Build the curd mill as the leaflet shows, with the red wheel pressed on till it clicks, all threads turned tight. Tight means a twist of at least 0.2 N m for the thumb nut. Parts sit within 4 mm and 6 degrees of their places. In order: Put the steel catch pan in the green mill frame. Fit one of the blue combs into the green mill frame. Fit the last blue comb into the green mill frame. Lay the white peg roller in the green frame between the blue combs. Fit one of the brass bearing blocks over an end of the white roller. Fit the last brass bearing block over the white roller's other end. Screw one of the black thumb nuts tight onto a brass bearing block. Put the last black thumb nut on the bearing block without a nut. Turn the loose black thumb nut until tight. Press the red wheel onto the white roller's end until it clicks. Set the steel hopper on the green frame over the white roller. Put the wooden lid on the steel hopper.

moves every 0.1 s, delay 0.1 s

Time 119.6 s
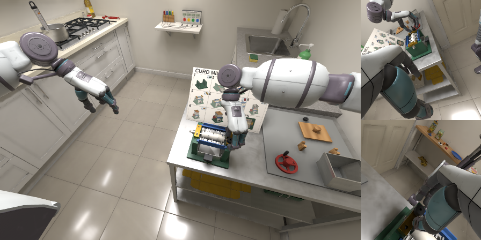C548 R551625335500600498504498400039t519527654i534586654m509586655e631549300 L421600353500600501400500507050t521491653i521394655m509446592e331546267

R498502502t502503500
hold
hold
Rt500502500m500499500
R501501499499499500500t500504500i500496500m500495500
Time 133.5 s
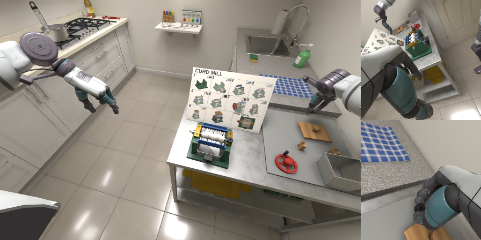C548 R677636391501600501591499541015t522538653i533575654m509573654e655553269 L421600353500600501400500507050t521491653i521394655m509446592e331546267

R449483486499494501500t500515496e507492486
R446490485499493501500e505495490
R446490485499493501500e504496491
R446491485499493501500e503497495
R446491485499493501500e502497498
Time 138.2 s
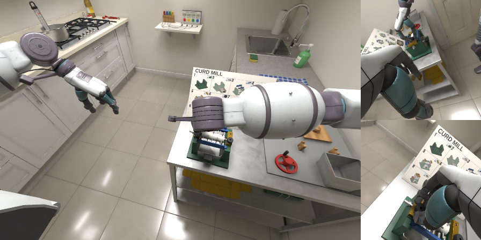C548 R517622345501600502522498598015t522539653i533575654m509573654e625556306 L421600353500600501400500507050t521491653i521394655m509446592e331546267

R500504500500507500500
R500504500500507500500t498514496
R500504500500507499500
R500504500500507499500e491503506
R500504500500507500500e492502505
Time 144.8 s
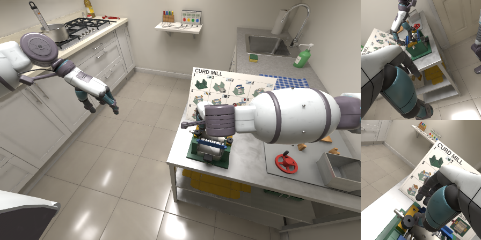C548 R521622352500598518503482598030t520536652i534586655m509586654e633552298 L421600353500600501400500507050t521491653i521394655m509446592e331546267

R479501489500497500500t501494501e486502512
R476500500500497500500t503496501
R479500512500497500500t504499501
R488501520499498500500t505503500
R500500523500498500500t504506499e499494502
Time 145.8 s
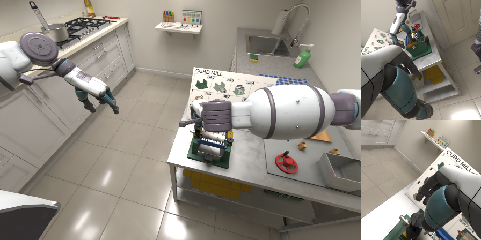C548 R519623356499598517493483598030t524536652i534586655m509586654e635551297 L421600353500600501400500507050t521491653i521394655m509446592e331546267

R502501477500497500500t496494501e507500492
R489501480500497500500t499492501e497502503
R480500487500497500500t501493501e488503511
R476501498t503495501e483503516
R478499509500498500500t505499501e483501516
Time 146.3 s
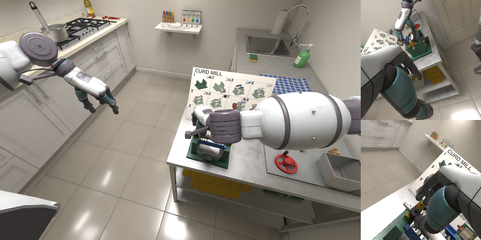C548 R516623347497598518488482598038t516527653i534586655m509586654e633552299 L421600353500600501400500507050t521491653i521394655m509446592e331546267

R486500518500497500500t506502500e488498511
R497501522500497500500t504506500
R509499522500497500500t501507499
R518500515500497500500t498506499
R523500504t495504499
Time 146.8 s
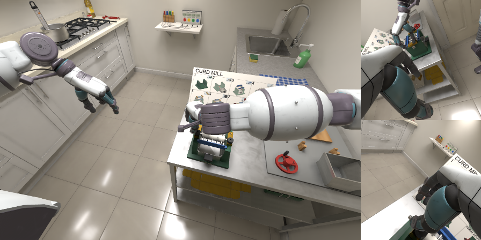C548 R513623356497598517483483597035t527530653i534586655m509586654e633550300 L421600353500600501400500507050t521491653i521394655m509446592e332546267

R522501492500497501500t494500500e521496479
R515501482500497501500t495497500e518497481
R505501477500497500500t496494501e510500488
R492501477500497500500t499492501e501503499
R482501484500497500500t501492502e492504509
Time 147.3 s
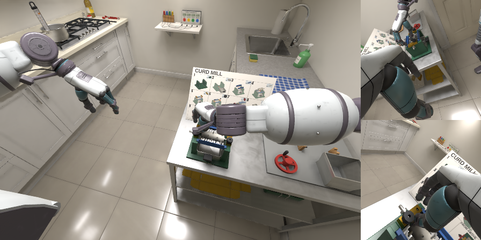C548 R519623350496598517478482596032t518534652i534586655m509586654e638549293 L421600353500600501400500507050t521491653i521394655m509446592e331546268

R476502495500497500500t504494501e485504516
R477500507500497500500t505498501
R484500516t504502500
R492500519500498500500t503505500
R498500512t501507499
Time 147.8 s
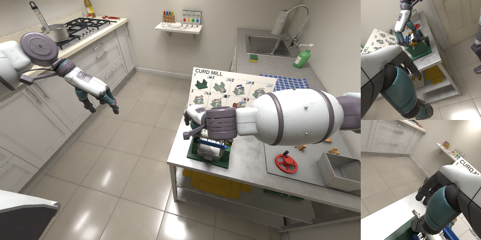C548 R510623351495598517474482595041t522524654i534586655m509586654e632550300 L421600353500600501400500507050t521491653i521394655m509446592e331546267

Rt500506499
R501499500t498504499
hold
R502500503t498501500
R509501510500499500500t498500500
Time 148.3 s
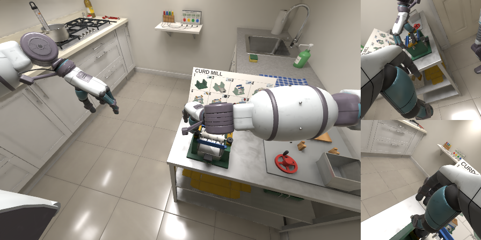C548 R510623353495598517473482594034t523531653i534586655m509586654e632550300 L421600353500600501400500507050t521491653i521394655m509446592e331546267

R516501512500498500500e512492489
R522501505500497500500t497498500
R522501494500497500500t496497500
R516501483500497500500t497496501
R506500478500497500500t499494501
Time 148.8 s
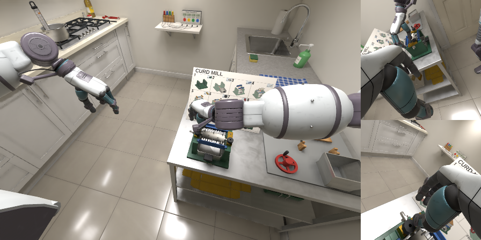C548 R518623355494598517469482593032t520533652i534586655m509586654e640548292 L421601353500600501400500507050t521491653i521394655m509446592e331546267

R494500478499497500500t501495501
R484500483499497500500t502496501e494501508
R477500494500497500500e486500516
R477500505500497500500t502500500e483500519
R483499516500498500500t502502499e486498515
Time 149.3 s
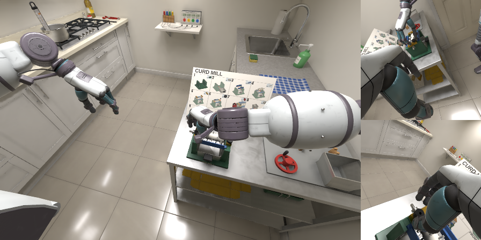C548 R514623347493598516464482592040t520526654i534586655m509586654e639549294 L421600353500600501400500507050t521491653i521394655m509446592e331546268

R493501520500498500500t501505499e492497509
R504500522500497500500t500505499e500494500
R515501518500497500500t498505499e509493491
R523500508500497500500t496502500e516494483
R524501497t495499500e519496480
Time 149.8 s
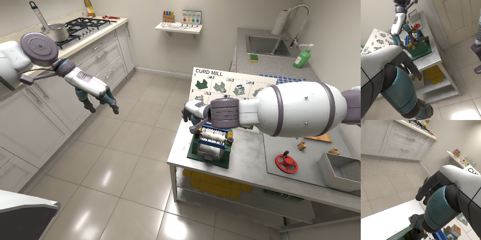C548 R513623356493598516460483590033t524533653i534586655m509586654e638546295 L421600353500600501400500507050t521491653i521394655m509446592e332546267

R519502486500498501500e518499480
R509501479500497501500t498494501
R498501477500497500500t500493501
R487500481500497500500
R478500490500497500500t503497501
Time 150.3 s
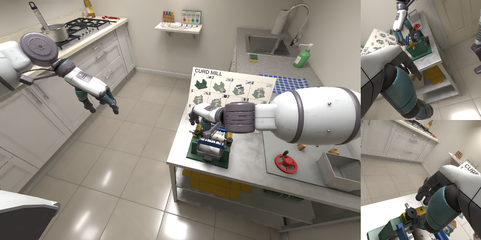C548 R517623348491598516455482588037t517529653i534586655m509586654e642546289 L421600353500600501400500507050t521491653i521394655m509446592e331546267

R477500501500497500500t504500501e484500519
R481500513500497500500t504503500e484496519
R490500520500498500500t503504500e488495513
R501500523500498500500t500506499
R512500519500497500500
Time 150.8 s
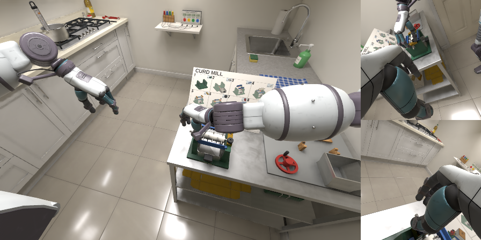C548 R508623352491598515451482585038t525527654i534586655m509586654e636545296 L421600353500600501400500507050t521491653i521394655m509446592e331546267

R521501510500497500500t496503499
R524501499500497500500t495499500
R521501488500497500500
R512501480500497501500t498494501e514498483
R500501477t500493501e507500491
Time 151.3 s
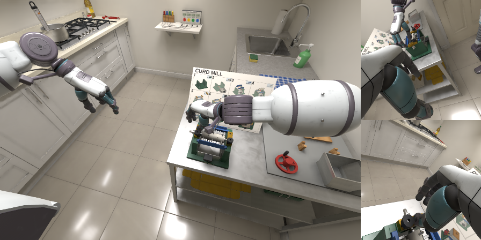C548 R517623353490598515446482583032t520534652i534586655m509586654e643542288 L421600353500600501400500507050t521491653i521394655m509446592e331546267

R488500480500498500500e498503501
R479499488500497499500t503497501
R476500498499497500500t504500501
R480501511499497500500t504503500
R487501519500497500500t502504500
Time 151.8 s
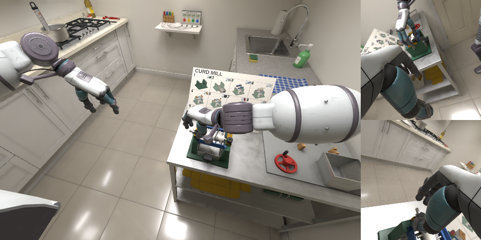C548 R510623347489598514443482580040t521525654i534586655m509586654e639544294 L421600353500600501400500507050t521491653i521394655m509446592e331547268

R499500522t500505499
R510500519500498500500t498504499e502490499
R519500513500497500500e509488491
R524501504500497500500t494498500e515491484
R522501491500497501500e517495480
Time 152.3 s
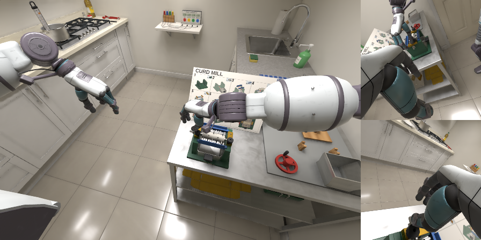C548 R512623355489598513439483577030t524536652i534586655m509586654e640539293 L421600353500600501400500507050t521491653i521394655m509446592e331546267

R515501482500497501500t497493501e515498482
R503500476500497500500t500492501e509502489
R491500478500498500500t501494501e501504498
R481500486500498500500t503497501
R477500497500497500500
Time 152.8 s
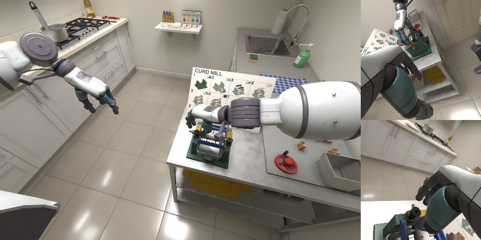C548 R514623346487598513435482574039t519526653i534586655m509586654e643540289 L421600353500600501400500507050t521491653i521394655m509446592e331546268

R479501508500497500500t502502500
R486500517500497500500t501504499
R496500522500497500500t500505499
R508500521500498500500t498504499
R519500516500498500500t495504499e505485494
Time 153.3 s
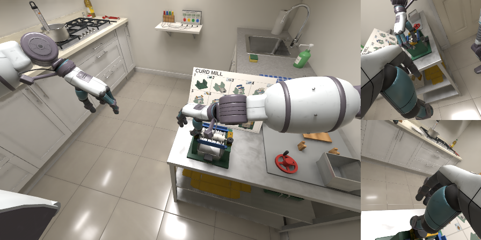C548 R507623352487598512431482571036t526529653i534586655m509586654e638538296 L421600353500600501400500507050t521491653i521394655m509446592e331546267

R524501507500497500500t493500500
R523502495499497499500t494496501
R517502484498497498500t496494501
R507501476495497495500t499492502
R500502477493498492500t501495501
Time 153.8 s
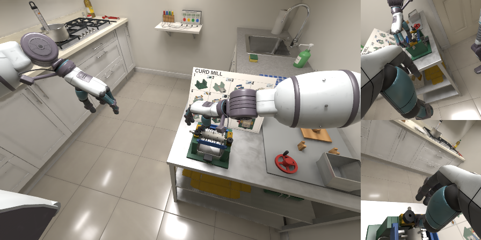C548 R516624350489599509428485568034t518531653i534586655m509586654e641531290 L421600353500600501400500507050t521491653i521394655m509446592e331546267

R498504486493499492500t503498500e485474514
R501505495494499493500t503501500e486478512
Re492488507
hold
hold
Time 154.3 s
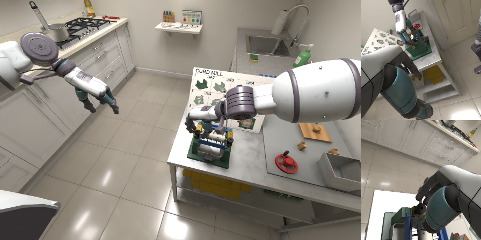C548 R517625345499600500426499567036t521529653i534586655m509586654e637523295 L421601353500600501400500507050t521491653i521394655m509446592e332546267

hold
hold
hold
R499501500
hold
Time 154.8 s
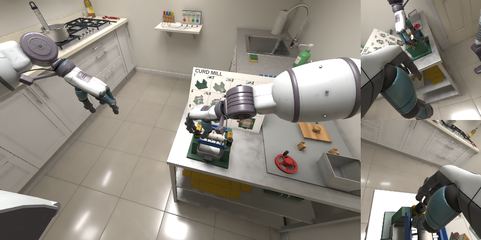C548 R517625345499600500426499567036t521529654i534586655m509586654e637523295 L421600353500600501400500507050t521491653i521394655m509446592e331546267

hold
hold
hold
R499501500499501500500t500502500i500499500m500499500
R500501500499502499500t500506500i500496500m500496500
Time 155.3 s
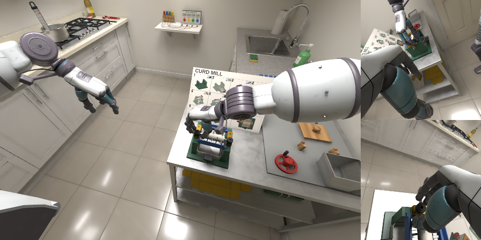C548 R517625344499600500426499567036t521530654i534586655m509586654e636523295 L421600353500600501400500507050t521491653i521394655m509446592e331546267

Ri500495500m500495500
R500500500500502500500t500505500i500495500m499500500
R500500499500510500500t500505500i500495500m500501500
R500500499500518500500t500505500i500495500
R500500500501522500500t500505500i500495500
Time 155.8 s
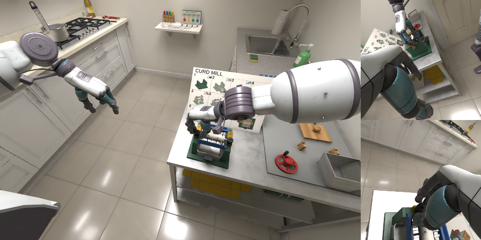C548 R517625344500600499434501575025t521538654i534579655m509587655e637528295 L421600353500600501400500507050t521491653i521394655m509446592e331546267

R501500500501522500500t500505500i500495500e496516505
R501500500500517499500t500500499i500495500
R501501501500511499500t501508498i499497499m498492497
R502501501500509499500t503523492i498491496m497484494
R503501501500508499500t505537486i497485494m497478492
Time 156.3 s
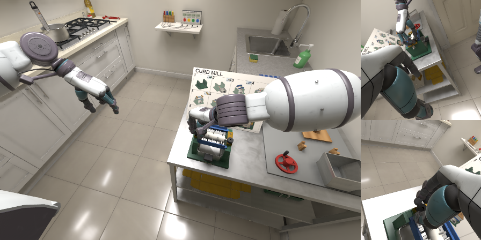C548 R516625344499600500459500591021t520540653i533572654m511591656e636533298 L421600353500600501400500507050t521491653i521394655m509446592e332546267

R501500500500499500500t506540482i497485493m497474490
R502500501500496500500t504537483i498488495
Rt502531485i499492497m497476491
hold
hold
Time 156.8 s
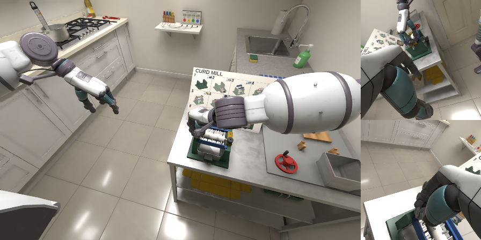C548 R515625343498600500458500591005t523550651i532563651m511588655e636534298 L421600353500600501400500507050t521491653i521394655m509446592e331546268

Rt501531485i498492496m498476490
Rt501532485
Rt501531485
hold
Rt500520492i500494498m497486495
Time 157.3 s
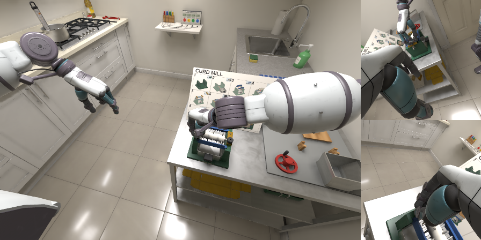C548 R515625343498600500458500591005t523549651i531563651m512586655e636534298 L421600353500600501400500507050t521491653i521394655m509446592e332546268

R506498506t500503499i500499500m499498500
R506497506t500499500i500501500m500501500
hold
R504499504t499501499i500501499m500501499
Rt499501499i500502500
Rt498498499i500505500m500504499
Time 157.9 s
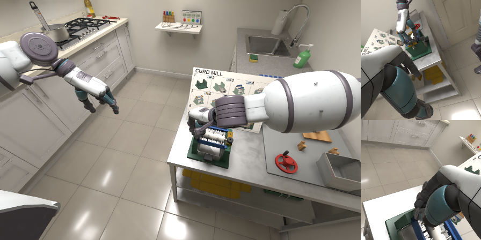C548 R516625343499600499459500591010t525546652i532564650m512589655e635534298 L421600353500600501400500507050t521491653i521394655m509446592e331546268

Rt497488501i501517503m498507500
Rt497482501i501524504m498507500
Rt498486501i501526504m498502500
Rt499494501i501512502m499498500
Rt500497501i501500501m499496500
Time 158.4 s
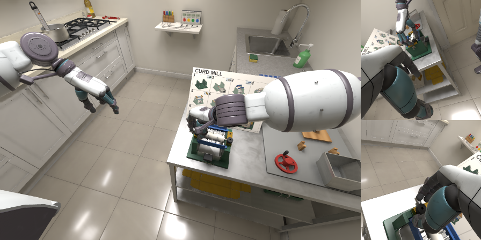C548 R516624344499600499459500591042t521530653i533591655m510595655e635533297 L421600353500600501400500507050t521491653i521394655m509446592e331546267

Ri500495500
Rt500499500m500497499
R500501500500497500500t500499500m500497499
R501501500501492500500i500499500m500497500
R501501500501487500500m500497500e504491495
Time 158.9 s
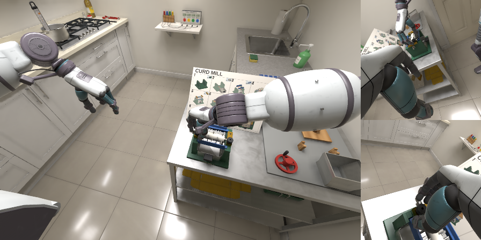C548 R516624344499600500455500589038t522530653i533586655m509590654e636532297 L421600353500600501400500507050t521491653i521394655m509446592e331546267

R501501500500485500500m500497500
R501501501500485500500
R501501501500485500500
R502501501501485500500
R501501500501485500500t498499500
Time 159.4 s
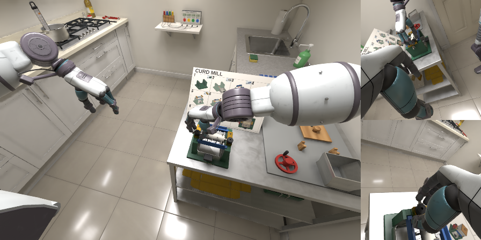C548 R517625344500600500432500573037t522529653i533586655m509587654e637526295 L421600353500600501400500507050t521491653i521394655m509446592e331546267

R501500500500487500500t499500500
Rt500501500e496487502
hold
R499500499500500500500
hold
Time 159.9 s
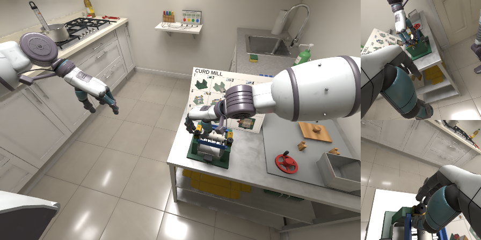C548 R517624344500600500424500565036t521530653i533586655m509587654e636521295 L421600353500600501400500507050t521491653i521394655m509446592e331546267

R501500500
hold
hold
R501500501
hold
hold
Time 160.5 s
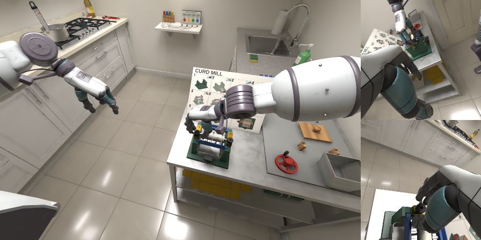C548 R517624344500600501424500565036t521530653i533586655m509587654e636521295 L421600353500600501400500507050t521491653i521394655m509446592e331546267

hold
Rt500503500i500497500m500498500
R499500500499500500500t500505500i500495500m500496500
Ri500495500m500496500
R500500500500501500500t500504500i500495500m500495500
R500500500500509500500t500504500i500495500m500496500
R500500499500518500500t500504500i500494500m500495500
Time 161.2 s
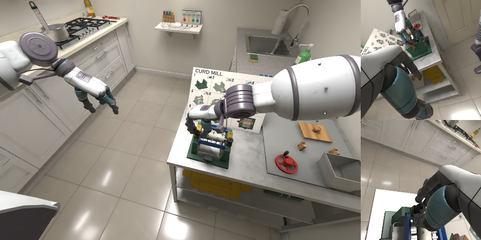C548 R517624344500600500426500567024t521535653i533579655m509581654e636523295 L421600353500600501400500507050t521491653i521394655m509446592e331546267

R500500499500522500500t500504500i500494500m500495500
R500500500500523500500t500504500i500499500m499500500e497518504
R500501500500523500500t500504500m500500499
R500500499501523499500t500506498i499494498m500495498
R499501499501523499500t502520493i498485496m500488496e488512514
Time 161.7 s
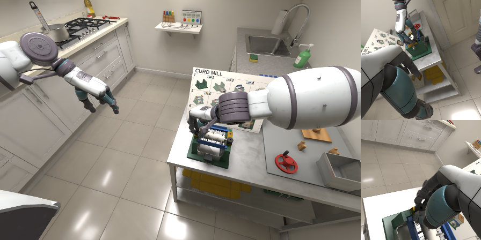C548 R517625345499600499458501591018t521540653i534577655m509580654e635533298 L421600353500600501400500507050t521491653i521394655m509446592e331547268

R499500500500523499500t505532486i497478492m499481492
R500500500500522499500t507537484i496478491m498480491
R500500500500522499500m498480491e483507516
R500500500500523499500t509537484i495480492
R501500500500523499500
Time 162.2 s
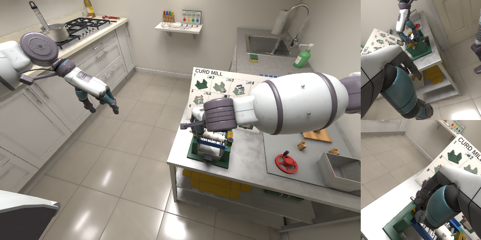C548 R516625344499600499500501600012t518542652i534572655m509577654e627538306 L421600353500600501400500507050t521491653i521394655m509446592e331546267

R501500500500523499500e479507517
R501500499500523499500
R501500499500523499500
R501500499499523499500t512537483e478509515
R501500499499523499500
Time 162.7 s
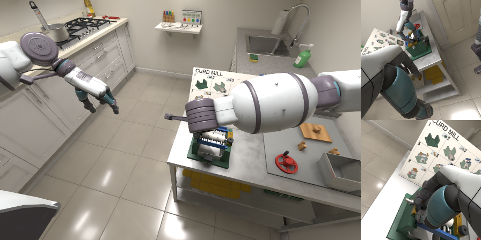C548 R516625344499600500541500591012t517542652i534572655m509578654e616544313 L421600353500600501400500507050t521491653i521394655m509446592e331546267

R501500499500522499500e479501514
R501500499500514499500
hold
R502500498499502500500t515537483m499479490
hold
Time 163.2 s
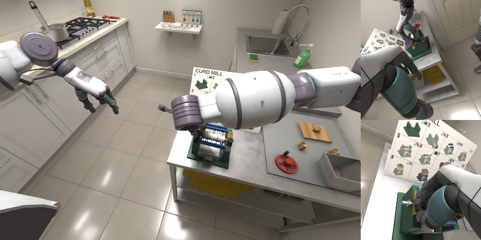C548 R516625345500600501562500579012t516542652i534572655m509578654e611544317 L421600353500600501400500507050t521491653i521394655m509446592e331546267

hold
Lt500502500i501496500m499500505
Rt516537483m497478490 Lt500509501i505488501m498493527
Lt500517500i509482500m498465552
Lt500519499i508483499m501435552
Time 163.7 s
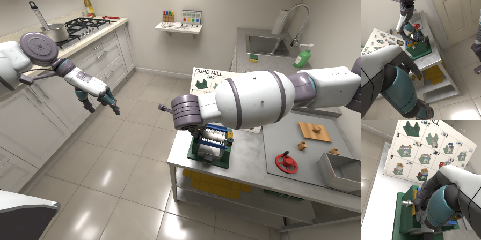C548 R516625344500600500562500579012t517542652i535572655m509578654e610544317 L421600353500600501400500507071t521500654i527381656m507437625e331546267

Lt500514498m502440530
Rt516537483i495479491m499479490 Li504495499m501459507
Lm501482500
hold
R501500499500500500500t517538483
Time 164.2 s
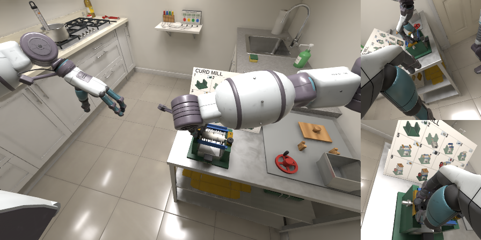C548 R516625344499600500562500579012t518542652i535572655m508578654e610544317 L421600353500600501400500507119t521514652i534370654m509370655e331546267

hold
hold
hold
Rt515533486i496482493m500482492 Lt500494502i500501501m500501500
Rt507514496i498492497m500492497 Lt500491502i500504501m500504500
R501500499499501500500t500499500i499500500m499500500 Lt500489501i500507501m500508500
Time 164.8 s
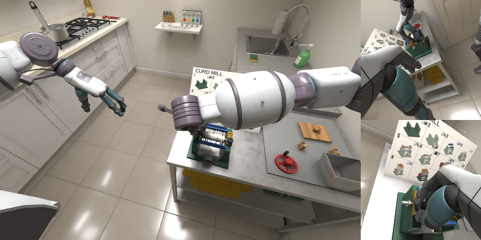C548 R516625344500600501561500579012t518542652i535572655m508578654e610544317 L421600353500600501400500507119t521511653i534372654m509370655e331546267

R501500499i499501500m499500500 Lt500489500i500509500m500510500
R501500499499501500500t501500500m500501500 Lt500490500i500510500m500511500
Rt501500500i500501500 Lt500490500i500510500m500510500
Rt501499500i500502500m500502500 Lt500490500i500510500m500510500
Rt502494499i499507499m500506499 Lt500489500i500510500m500511500
